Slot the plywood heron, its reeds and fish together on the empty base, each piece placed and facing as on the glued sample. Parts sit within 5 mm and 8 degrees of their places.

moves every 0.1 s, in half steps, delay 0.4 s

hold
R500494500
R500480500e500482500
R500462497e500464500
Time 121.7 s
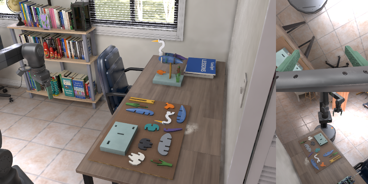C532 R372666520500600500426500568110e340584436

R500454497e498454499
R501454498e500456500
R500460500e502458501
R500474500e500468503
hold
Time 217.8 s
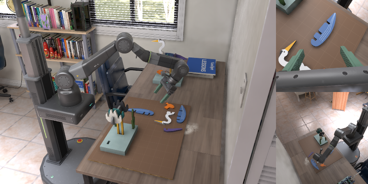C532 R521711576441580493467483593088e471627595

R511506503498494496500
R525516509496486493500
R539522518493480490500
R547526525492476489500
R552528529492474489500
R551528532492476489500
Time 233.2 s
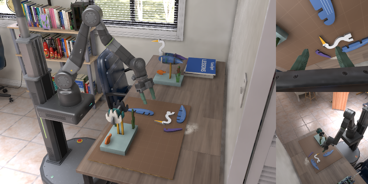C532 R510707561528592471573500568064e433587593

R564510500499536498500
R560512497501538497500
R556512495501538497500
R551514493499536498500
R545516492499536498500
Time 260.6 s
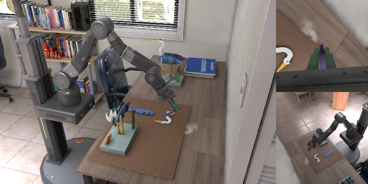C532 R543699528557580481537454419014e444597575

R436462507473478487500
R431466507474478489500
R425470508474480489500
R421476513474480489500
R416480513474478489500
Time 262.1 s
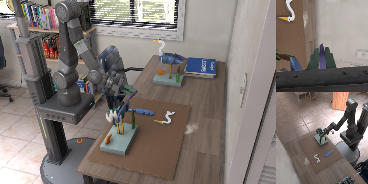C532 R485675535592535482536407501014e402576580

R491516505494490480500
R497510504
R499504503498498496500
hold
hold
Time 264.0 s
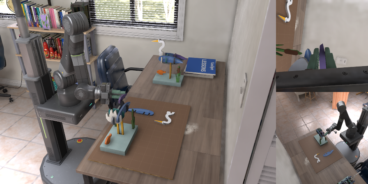C532 R473681538600509496509403523014e415586556

R499508503
R499508503
R499508503
R498508501
R498506501
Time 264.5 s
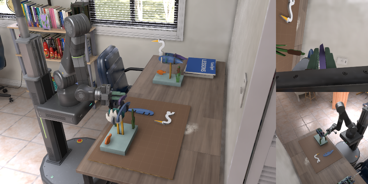C532 R473683538600509496510403524014e418588554

R500504500
hold
hold
hold
hold
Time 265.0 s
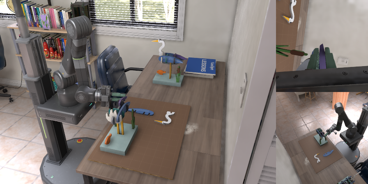C532 R473685538600509496510403524014e420590552

R499498503500500500510
R499498503500500500509
hold
hold
hold
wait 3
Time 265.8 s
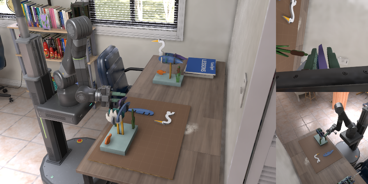C532 R473685538600509496510403524023e420590552

R480498501
R463498504498500501500
R468500508489498508500
R485504515480494518504
R503508523476490522500
R513510529472490524521
R524512537472490524500
R530514543472490524519
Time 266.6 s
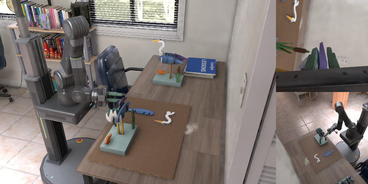C532 R468686539599511496512404527023e416589551

R536516546472492524500
R539516552472492524503
R544518556472490524500
R544522556472490524500
R544528553472492524500
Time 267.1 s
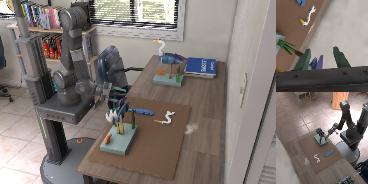C532 R472689547595532500528419551063e412581567

R542532552472492524500
R539538547474490523500
R533542541476492522500
R528544531477492521500
R521546527479492520500
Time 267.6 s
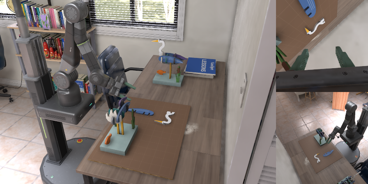C532 R484695561586552496538443572066e412578585

R517546518480494518500
R512546514482494517500
R509546509483494516500
R508544507483494516500
R506542506483494516500
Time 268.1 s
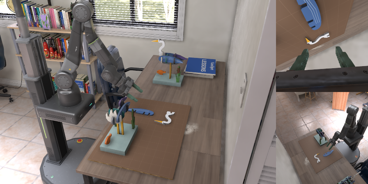C532 R493706572574566489541469586066e420580594

R502540504484494513500
R500536500486494512500
R498530501488494511500
R497516499492498506500
R497506499497500504500
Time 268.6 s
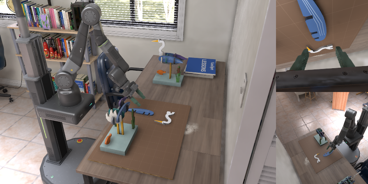C532 R496718575565574481539489591066e430585595

hold
hold
R496512497
R496526497
R497532499502498499500
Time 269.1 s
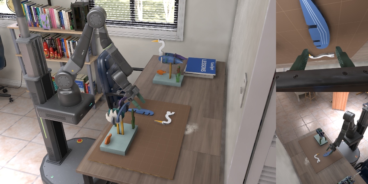C532 R496725575560577476537500593066e436589595

R498530501
R498526501
R497520499
R497514499
R496510500
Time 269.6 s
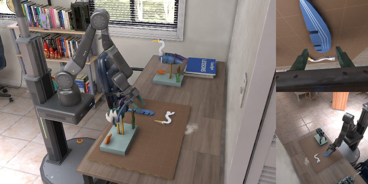C532 R496730574560577477536500593066e441593596

hold
hold
R500498500
R500498500499500498460
R497498499499500498460
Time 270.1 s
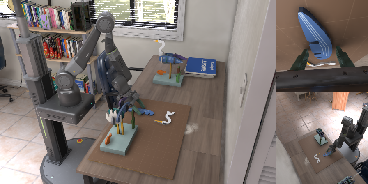C532 R496735575560577478536499593066e447597598

R497498499500500500460
hold
R500500500500500500460
R498500501500500500490
R498500501500500500490
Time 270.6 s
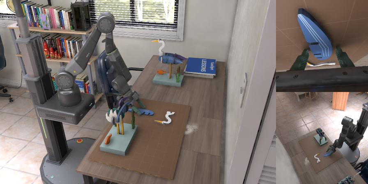C532 R496735575561576477536500593066e447598599

R498500501500500500490
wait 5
R497480499
R497458499501502497500
R494436501505508488500
R490426503509516479500
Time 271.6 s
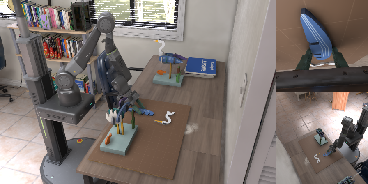C532 R496735575560576477536499593048e447598599

R486422503511520474500
R479426502513520473500
R475432500514520472500
R473436496514520472500
R471442493513522473500
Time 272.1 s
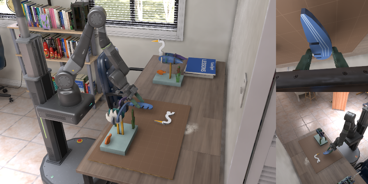C532 R494721575566571476543491590048e436589598

R468444492512522471500
R468446487512522471500
R467448481513520473500
R465450478513520473500
R465452473512522471500
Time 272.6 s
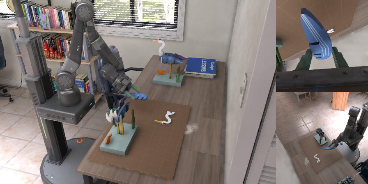C532 R488704574577556470554468578048e420581600

R465454469512522471500
R465456464513520473500
R466456462513520473500
R466458457513522473500
R468460453513522473500
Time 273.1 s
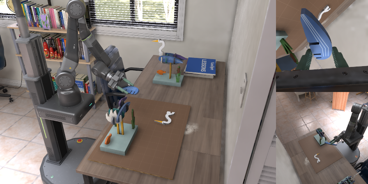C532 R478690569583539459556445561048e409576600

R468462449513522473500
R468466445512522471500
R471468441512522471500
R475468436513520473500
R475470432513520473500
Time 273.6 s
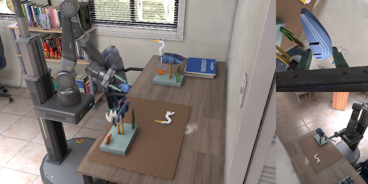C532 R470679558582524447550425543048e400574597

R475476427513522473500
R479480423513522473500
R482486421512522471500
R483496423512522471500
R487510430513522473500
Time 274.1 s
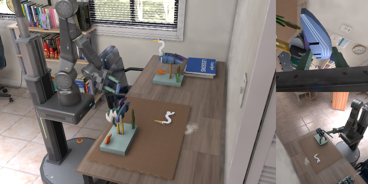C532 R462671540575511434534409524048e398574593

R490522435513520473500
R492534452512518475500
R494544467510516481500
R496542484505510488500
R497534495502506492500
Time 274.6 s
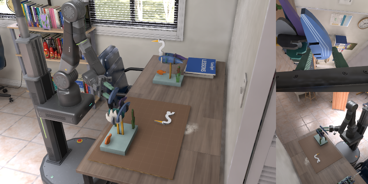C532 R458670520562502421513401508048e409577585

R498518501
hold
hold
hold
R498500501
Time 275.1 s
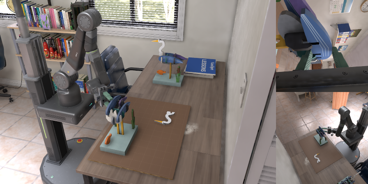C532 R457680514553499415499400501048e429587575

R498502501
R497504499501500497500
R497506499
R498508501
R499510503
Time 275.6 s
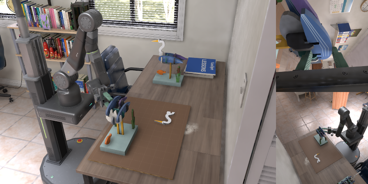C532 R457680514553499415499400501048e431588575

R498510501
R498510501
R498508501
R498510501
R500510500
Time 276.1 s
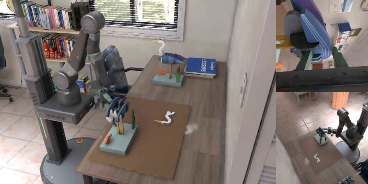C532 R457683514553499415498400501048e434590574

R500508500
R498508501
R498510501
R498508501
R498504501
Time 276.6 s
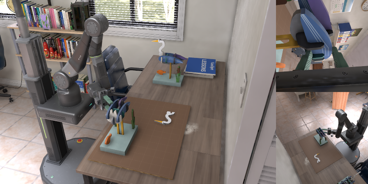C532 R457685514553499415498400501048e439594572

hold
hold
hold
hold
hold
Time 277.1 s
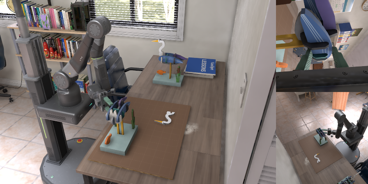C532 R457687514553499415498400501048e442596571

R496498502
hold
hold
hold
R498498501499500498510
R498498501499500498509
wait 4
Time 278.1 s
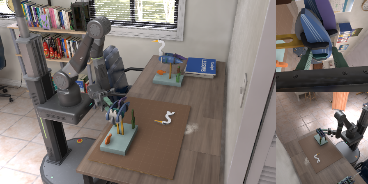C532 R456687514553498415498400501048e442596571

hold
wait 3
R489500517
R479500534503500501500
R479496545511494503500
R481492549520486507497
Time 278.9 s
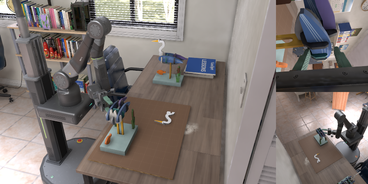C532 R456687514553498415498400501057e442597571

R487484552524480507500
R500476555527478504500
R513472554527476499500
R527472554527472499500
R539476552524470503491
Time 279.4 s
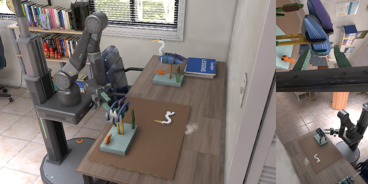C532 R452686524559509419502400491057e438592578

R550480550522470504486
R560490549521470509500
R568500545519472515500
R570510542518474520500
R573518538517474523500
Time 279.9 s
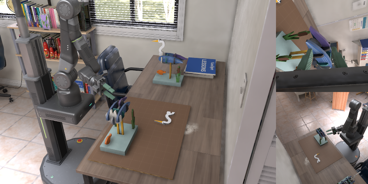C532 R459680538575526440508405469040e401574590

R574522533515474524500
R575528530516476525500
R574532528515478528500
R573534527513480529500
R574538524512480530500
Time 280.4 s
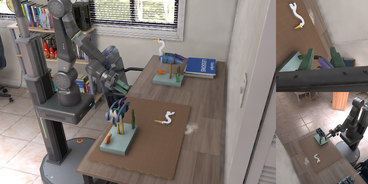C532 R477681549581547466531415458040e389572592

R574540524510480531500
R573542522510482531500
R571546519510484531500
R569550515508486532500
R568552513506486533500
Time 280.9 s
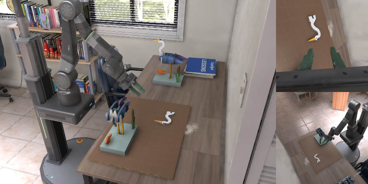C532 R498691556570570488561432458040e404575589

R565554511505488534500
R563556507503490535500
R557558505500490534500
R554556503498492535500
R544552501496494534500
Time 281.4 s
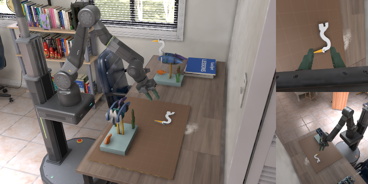C532 R517705560546589502583458464040e428585586

R534548500495494532500
R522542499495496528500
R512534498494498523500
R504518498
R500504500499500503500
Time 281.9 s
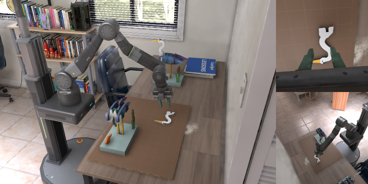C532 R532720561514599503595487471040e453603584

hold
R498498501
R497500499
R498512501
R498526501
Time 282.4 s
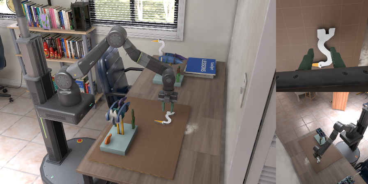C532 R535726561500600500596500472040e462614585

R496534502
R496532502
R498528501
R497520499
R497514499
R497508499
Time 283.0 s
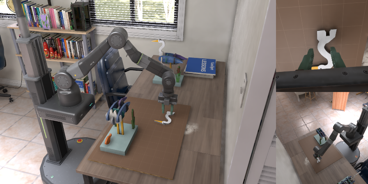C532 R534731561500600500596500472040e464616585

R498504501
hold
R498498501500500500460
hold
hold
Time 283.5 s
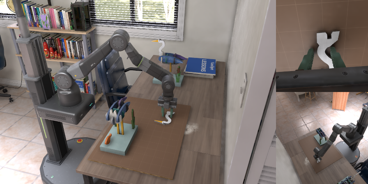C532 R534736561500600500596500472040e466619585

hold
hold
hold
hold
hold
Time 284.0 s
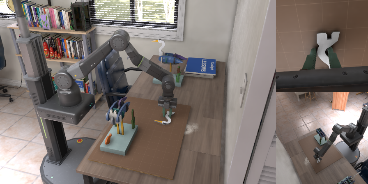C532 R534737561500600500596500472022e466619585

R496482497
R495466496498498496500
R486450487494488489500
R476440477488480482500
R466428466485476476500
R460422460484476475500
R456418456484478475500
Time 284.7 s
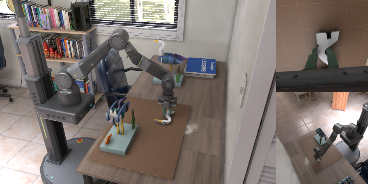C532 R534733561501600500596499473021e465617585

R453418455482478475500
R450420454481478476500
R448422453481480476500
R447424451481480476500
R447428451479480477500
